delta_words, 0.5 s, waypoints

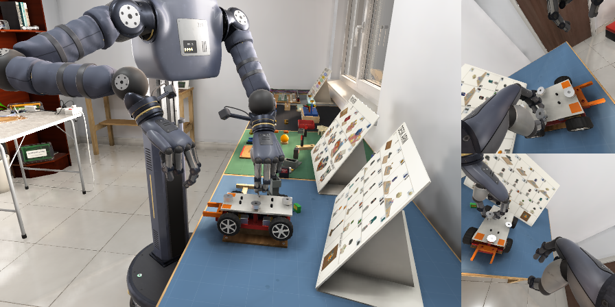R -112 275 624, 0 100 0, 86 0 -51, 36, tips 15 21 124, 24 72 125, 6 72 125, -10 40 66, -21 40 59. L 74 345 739, -2 100 0, -9 0 100, 17, tips 15 -31 124, 24 -63 125, 6 -62 125, -10 -43 56, -22 -42 51. Base. Camera 1216, 0 33 94, 100 0 0

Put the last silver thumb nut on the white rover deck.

R right 0 close 1t501500500i500501500m500500500r500500500l500500499 L down 15 close 15t501488496i499507498m501507497r500501500l501500500
